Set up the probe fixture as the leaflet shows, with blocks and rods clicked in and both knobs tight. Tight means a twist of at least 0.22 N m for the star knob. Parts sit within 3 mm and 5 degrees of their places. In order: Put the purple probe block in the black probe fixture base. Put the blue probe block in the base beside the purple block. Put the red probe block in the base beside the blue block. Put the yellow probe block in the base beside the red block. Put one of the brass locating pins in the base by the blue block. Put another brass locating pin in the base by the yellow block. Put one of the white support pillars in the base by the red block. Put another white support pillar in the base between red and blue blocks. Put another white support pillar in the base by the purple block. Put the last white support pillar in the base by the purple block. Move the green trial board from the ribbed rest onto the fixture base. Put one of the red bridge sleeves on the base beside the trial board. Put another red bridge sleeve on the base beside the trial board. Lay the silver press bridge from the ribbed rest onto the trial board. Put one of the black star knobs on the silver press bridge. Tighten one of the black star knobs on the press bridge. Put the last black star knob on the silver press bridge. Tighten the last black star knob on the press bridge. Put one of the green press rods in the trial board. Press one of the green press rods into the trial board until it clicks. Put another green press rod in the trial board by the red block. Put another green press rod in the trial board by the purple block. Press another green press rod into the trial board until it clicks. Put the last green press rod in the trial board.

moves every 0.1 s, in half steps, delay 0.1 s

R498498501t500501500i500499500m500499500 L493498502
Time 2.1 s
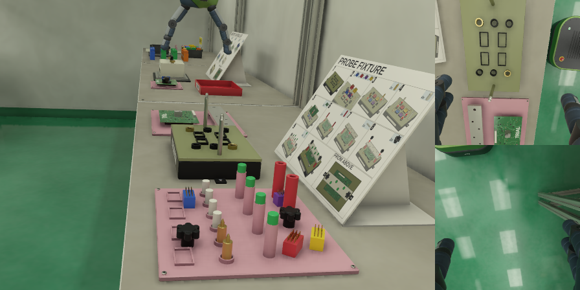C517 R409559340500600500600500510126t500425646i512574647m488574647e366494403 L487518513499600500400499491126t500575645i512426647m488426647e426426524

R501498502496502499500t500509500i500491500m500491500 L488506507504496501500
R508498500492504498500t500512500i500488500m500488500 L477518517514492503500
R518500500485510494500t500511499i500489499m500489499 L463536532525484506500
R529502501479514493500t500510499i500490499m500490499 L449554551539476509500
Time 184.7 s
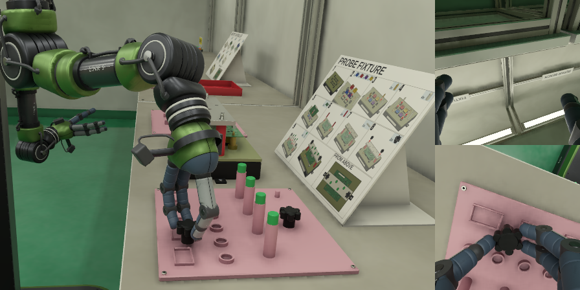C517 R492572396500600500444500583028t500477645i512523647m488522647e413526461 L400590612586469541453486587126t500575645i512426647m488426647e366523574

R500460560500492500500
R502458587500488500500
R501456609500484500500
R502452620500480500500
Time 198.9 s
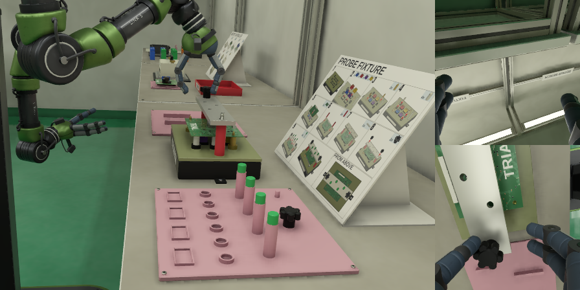C517 R488545529501600500400501493051t500463646i512531647m488531647e414525473 L400590612586469541453486587126t500575645i512426647m488426647e366523574

R537498519t500505500
R535500535t500501500
R525500543t500498500
R512500534
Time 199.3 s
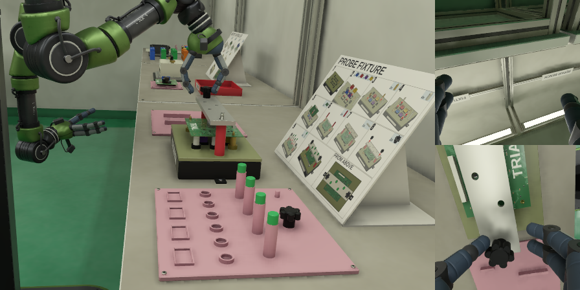C517 R493545533500600500400500493044t500470645i512531647m488531647e419524478 L400590613586469541453487587126t500575645i512426647m488426647e366523574

hold
hold
hold
hold
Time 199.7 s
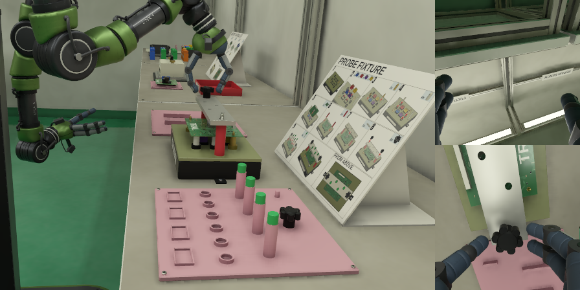C517 R494545537501600500400501493046t500468645i512531647m488531647e421524480 L400590613586469541453487587126t500575645i512426647m488426647e366523574

hold
hold
R499498498
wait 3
R499498496t500508500i500491499m500491499
Rt500512500i500487499m500487499
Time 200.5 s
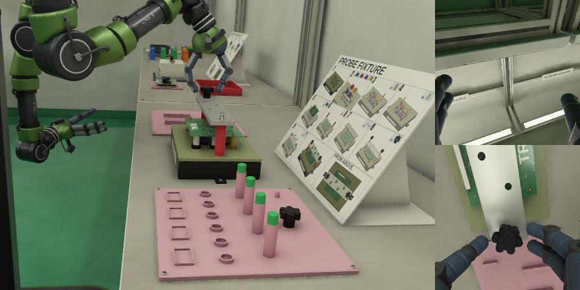C517 R494545536501600500400501493043t500470645i512530647m488530647e420524480 L400590613586469541453487587126t500575645i512426647m488426647e366523574

R499498496500500502500t500512500i500488500m500487500
R499498498500502502500t500501500i500499500m500499500
R499498498500514500500t500509496i500496498m500495498
R499500498500528500500t500518492i500489495m500488495
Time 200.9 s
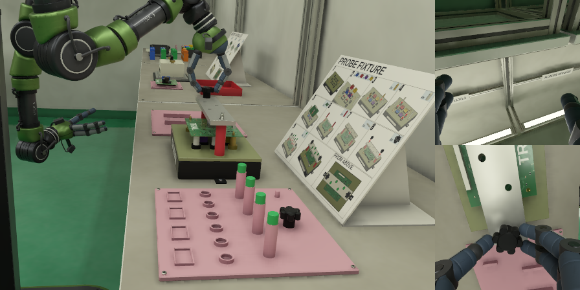C517 R494545536500600500400500498029t500476645i512522646m488522647e421524480 L400590613586469541453487587126t500575645i512426647m488426647e366523574

R499498498500540500500t500522491i500485495m500484494
R497498497500542500500t500520492i500486495
R497496497500530500500t500522491i500483494m500483494
hold
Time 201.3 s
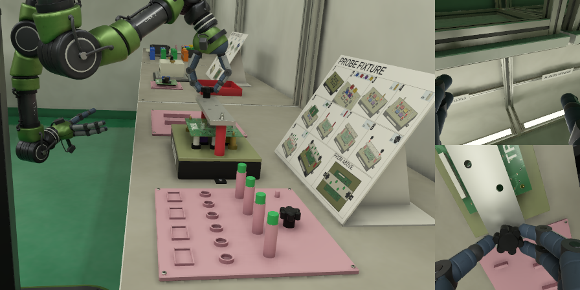C517 R494545536500600500401500517027t500477644i512521646m488521646e422523482 L400590613586469541453487587126t500575645i512426647m488426647e366523574

hold
hold
hold
R497496497500512500500
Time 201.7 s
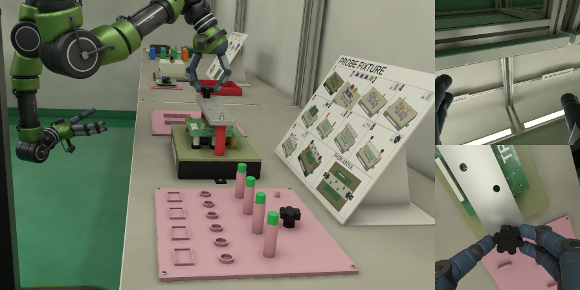C517 R494545536500600500402500519027t500477644i512521646m488521646e422523482 L400590613586469541453487587126t500575645i512426647m488426647e366523574

R497496497500522500500
R497496497500530498500
R497496497500532498500
R497496497500532500500
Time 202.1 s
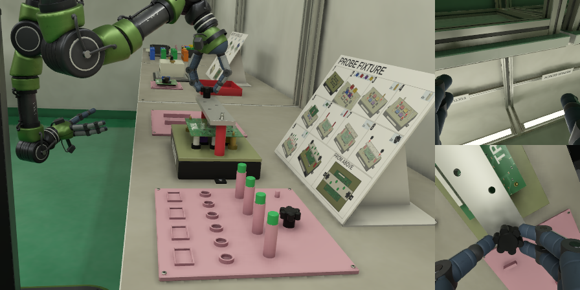C517 R494545536500600500406500533027t500477644i512521646m488521646e423523484 L400590613586469541453487587126t500575645i512426647m488426647e366523574

R497496497500532500500
R497496497498532500500
R497496497498532500500
R497496497500532500500
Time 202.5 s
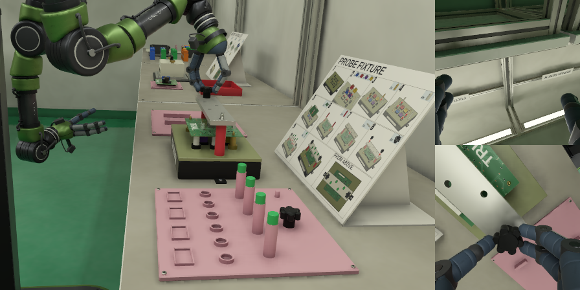C517 R494545536500600500415500552027t500477644i512521646m488521646e425522486 L400590613586469541453487587126t500575645i512426647m488426647e366523574

R497496497500534500500
R497496497500534500500
R497496497500532500500
R497496497500522500500
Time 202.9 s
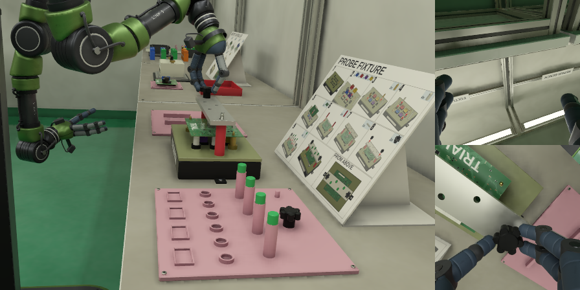C517 R494545536500600500425500566027t500477644i512521646m488521646e427521488 L400590613586469541453487587126t500575645i512426647m488426647e366523574

hold
hold
hold
Rt500516494i500487496m500487496
Rt500506499i500496499m500496499
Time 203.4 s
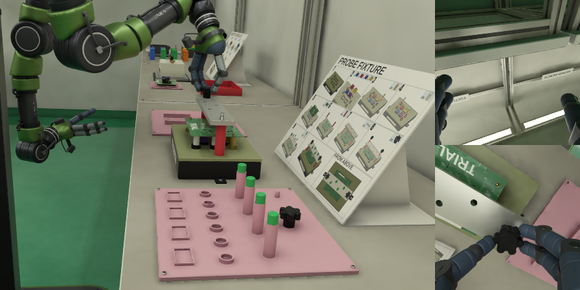C517 R494545536500600500428500570032t500474645i512523646m488523646e428521489 L400590613586469541453487587126t500575645i512426647m488426647e366523574

Rt500499500i500501500m500501500
Rt500498500i500502500m500502500
Rt500497500i500503500m500503500
Rt500497500i500504500m500504500
Rt500494500i500506500m500507500
Ri500506500
hold
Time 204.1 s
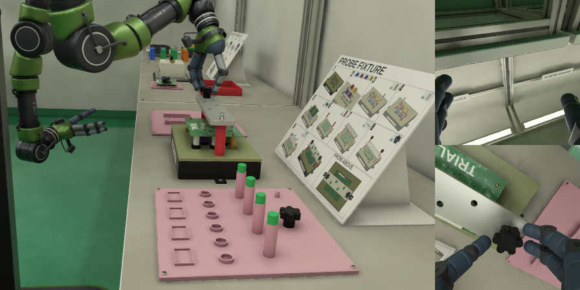C517 R494544536500600500428500570042t500469645i512529646m488529646e428521489 L400590613586469541453487587126t500575645i512426647m488426647e366523574

hold
R498500500500498500500
R498500500500490500500
R499500498500476500500
R499498498500458500500
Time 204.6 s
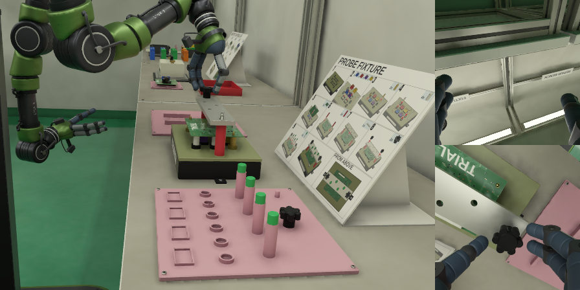C517 R494545536500600500426500567046t500468645i512531646m488531646e427521488 L400590613586469541453487587126t500575645i512426647m488426647e366523574

R499498498500442498500
R499498498500430498500
R499500498500424498500
R499498498500426500500
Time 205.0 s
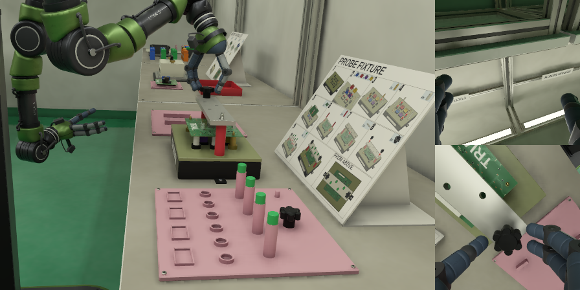C517 R494545536500600500408500539046t500468645i512531646m488531646e424523484 L400590613586469541453487587126t500575645i512426647m488426647e366523574

R499498498500430500500
R498498500500444498500
R500500500502460499500
R500500500502476499500
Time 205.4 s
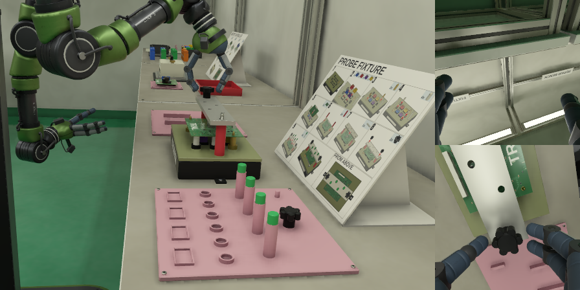C517 R494545536500600499400500498046t500468645i512531646m488531646e421524480 L400590613586469541453487587126t500575645i512426647m488426647e366523574

hold
R499498498
R499498498500500500500
hold
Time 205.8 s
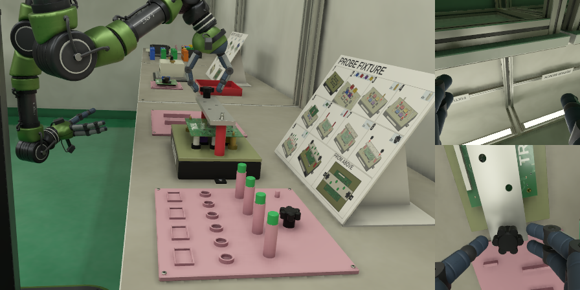C517 R494545536501600500400501493046t500468645i512531646m488531646e420524479 L400590613586469541453487587126t500575645i512426647m488426647e366523574

hold
R496500501
R491500502
R488500505
R486498505
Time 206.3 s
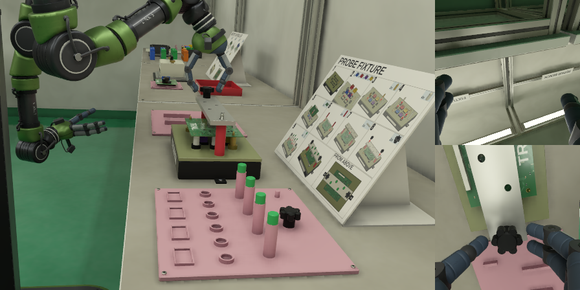C517 R494545536500600500400500494046t500468645i512531646m488531646e420524479 L400590613586469541453487587126t500575645i512426647m488426647e366523574

R486498505
R486498505
R486500507
R484500506t500502500
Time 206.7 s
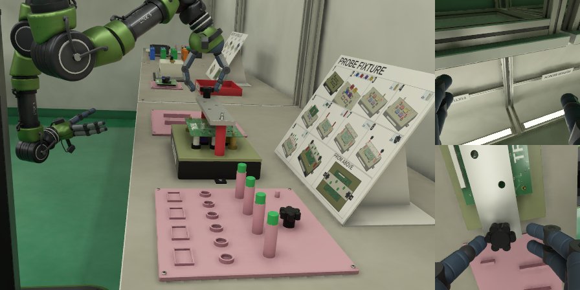C517 R492544537501600500400501494048t500466645i512531646m488531646e420524479 L400590613586469541453487587126t500575645i512426647m488426647e366523574

R484500506500500502500t500503500
R485500503t500505500
R489500495
R493500488t500508500
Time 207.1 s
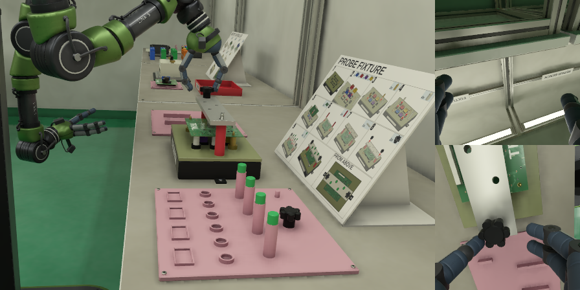C517 R490544539500600500400500494051t500463646i512531646m488531646e419524480 L400590613586469541453486587126t500575645i512426647m488426647e366523574

R494500484t500509499
R493500480t500511499
R493502478t500512499
R491502477t500513498
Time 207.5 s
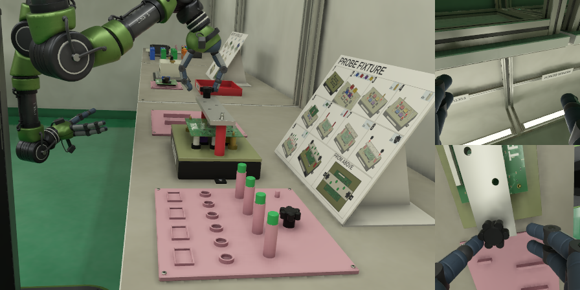C517 R490544537500600500400500493052t500462646i512531646m488531646e418524478 L400590613586470541453487587126t500575645i512426647m488426647e366523574

R489502477t500515498
R487502478t500516497
R484500480t500517497
R484500482t500519497
